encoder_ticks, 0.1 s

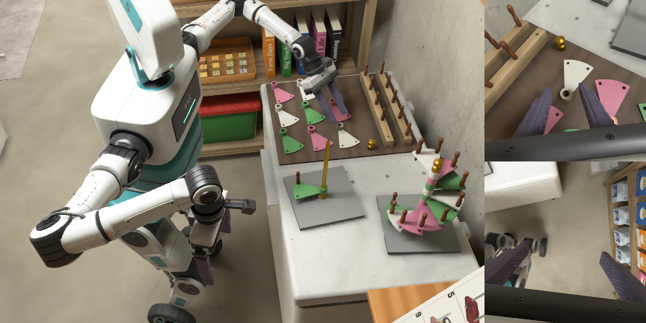R joints -7 111 29 114 -62 100 -147, 338 -380 254, 0 0 -100, 0 -100 0, 128. L joints 91 77 -102 109 -96 41 3, 536 320 71, 53 -31 -79, -50 -87 0, 49. Torso joints 360. Base. Camera 603 -910 1248, -21 62 -76, 96 26 -6
1966,3314,2381,3345,1347,3182,379,128,3082,2925,885,3287,960,2516,2087,49,360,0,0,2048

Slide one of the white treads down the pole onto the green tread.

1967,3314,2381,3345,1347,3182,380,128,3055,2904,876,3267,940,2484,2096,37,360,0,0,2048
